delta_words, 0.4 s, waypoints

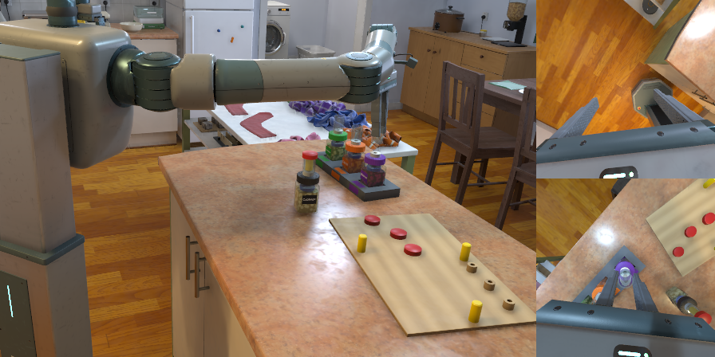R 341 478 1536, 8 99 -6, -54 0 -84, 33. L -561 362 1777, 0 100 0, 91 0 -41, 128. Base. Camera 668, 2 39 92, 100 -5 0

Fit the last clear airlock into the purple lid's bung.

R down 8 away 2 tipaway 0 close 33 L away 1 tipaway 0 B500500500
